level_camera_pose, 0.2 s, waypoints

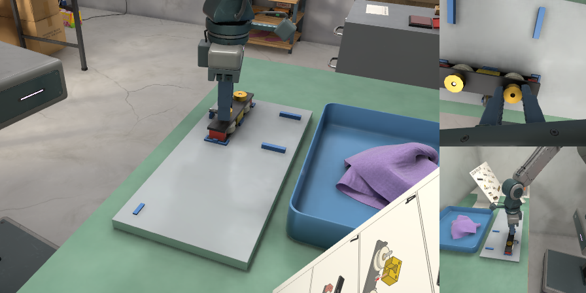R 21 331 627, 0 100 0, -12 1 -99, 24. Camera 394, 2 55 84, 100 -3 0
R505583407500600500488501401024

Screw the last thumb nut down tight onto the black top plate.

R505583407501600500488500401013
